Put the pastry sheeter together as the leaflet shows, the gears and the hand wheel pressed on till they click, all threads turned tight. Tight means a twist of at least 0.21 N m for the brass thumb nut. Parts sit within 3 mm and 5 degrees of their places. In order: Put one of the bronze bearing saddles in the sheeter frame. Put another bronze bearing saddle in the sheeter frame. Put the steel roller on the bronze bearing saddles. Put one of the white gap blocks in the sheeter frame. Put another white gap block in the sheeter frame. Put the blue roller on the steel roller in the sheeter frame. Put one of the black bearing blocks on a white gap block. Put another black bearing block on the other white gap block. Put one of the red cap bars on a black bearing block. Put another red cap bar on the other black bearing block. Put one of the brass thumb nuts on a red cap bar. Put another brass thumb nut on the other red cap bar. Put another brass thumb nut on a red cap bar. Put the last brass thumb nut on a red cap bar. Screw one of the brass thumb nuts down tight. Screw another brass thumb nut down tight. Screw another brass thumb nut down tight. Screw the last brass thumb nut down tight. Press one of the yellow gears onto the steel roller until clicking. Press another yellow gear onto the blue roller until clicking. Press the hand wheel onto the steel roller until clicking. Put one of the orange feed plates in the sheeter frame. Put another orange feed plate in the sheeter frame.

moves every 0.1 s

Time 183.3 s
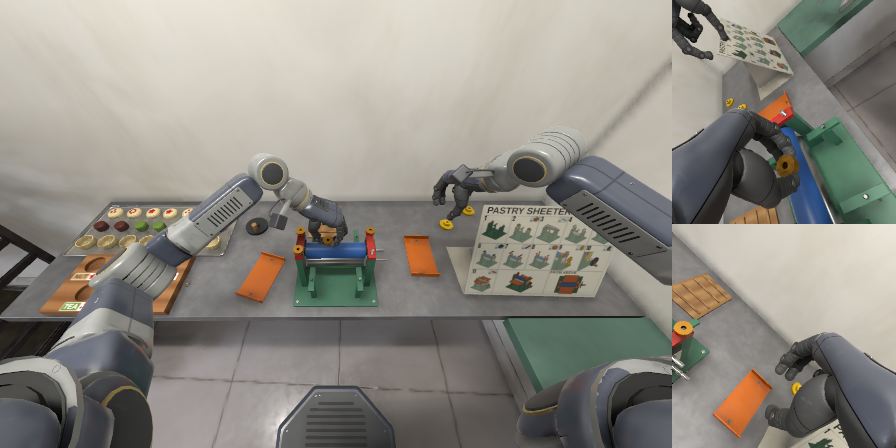C548 R566597349500600500484500599038t515520624i524572625m506573625r490540566l479539560e621562265 L496617340500600500400500504018t515471624i524439625m507437625r490458556l478458551e408591300 E500548

L559498499500530500500e557484535
L555498499501528499500e557484528
L547500499501523499500t504473490r500499500e552485520
L537502498501519499500
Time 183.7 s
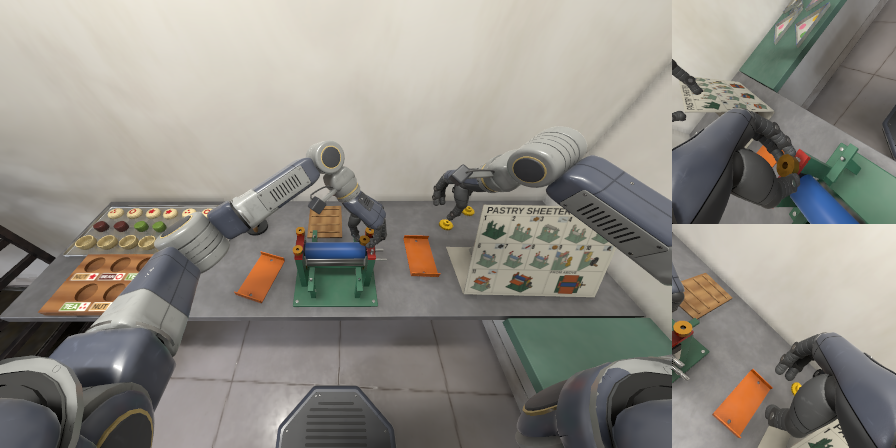C548 R566598349500600500484500599038t515520624i524572625m506573625r490540566l479539560e621562264 L519618340500600500409500542018t515471624i524439625m507437625r490458556l478458551e432584312 E500548

L522509498501512500500
L510514499500506500500
L502510499
L499503499
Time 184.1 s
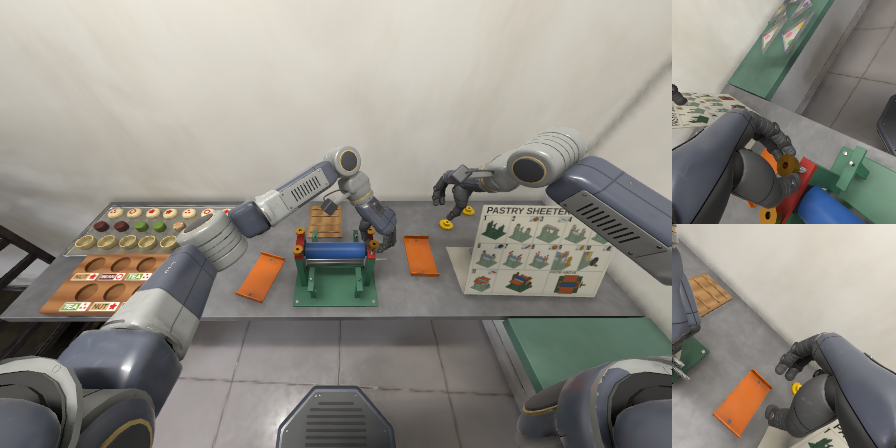C548 R566598349500600500484500599038t515520624i524572625m506573625r490540566l479539560e621562265 L524622340500600500414500550018t516471624i524439625m507437625r490457556l478458551e441584313 E500548

hold
hold
hold
hold
R498499499 L498499499
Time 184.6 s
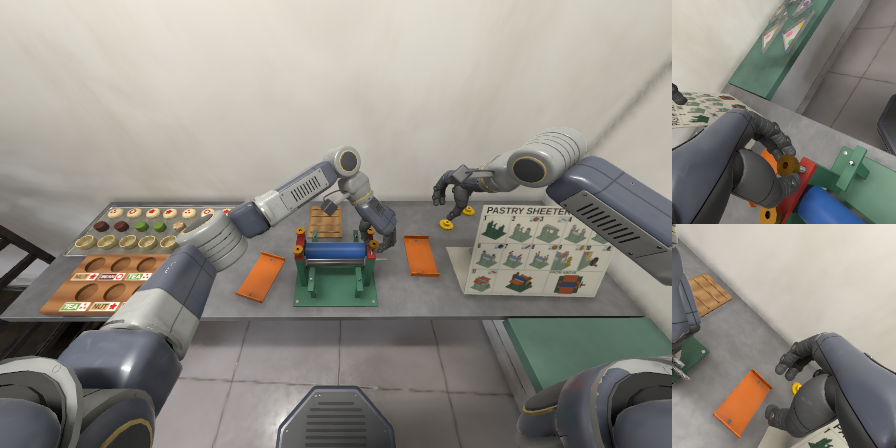C548 R566598349500600500484500599038t515520624i524572625m506573625r490540566l479539560e621562265 L524622340500600500413500550018t516471624i524439625m507437625r490457556l478458551e441584313 E500548

R497499499 L497499499
hold
hold
hold
